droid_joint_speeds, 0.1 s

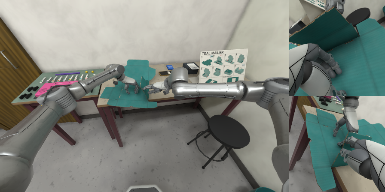R joints 67 58 -75 121 54 -53 45, 615 -102 947, -1 -1 -100, 74 67 -1, 40, tips 30 104 101, 28 156 102, 5 166 110, -19 157 106. L joints 67 31 -57 65 94 -61 -41, 761 64 879, 0 -1 -100, -21 98 -1, 36, tips 14 -24 134, 25 -76 135, 6 -77 135, -11 -77 131. Torso joints 720. Base. Camera 139 -3 1424, 73 -3 -69, -5 -100 0

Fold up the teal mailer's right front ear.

[-0.38, 0.49, 0.14, 0.20, -0.25, 0.46, -0.16, 0.60, 0.000, 0.000, 0.000, 0.000, 0.000, 0.000, 0.000, 0.000, 0.000, 0.000, 0.000, 0.000, 0.00, 0.00, 0.00, 0.01, 0.00, 0.00, 0.01, 0.63, 0.000, 0.000, 0.000, 0.000, 0.000, 0.000, 0.000, 0.000, 0.000, 0.000, 0.000, 0.000, -0.001, 0.000, 0.000, 0.00]
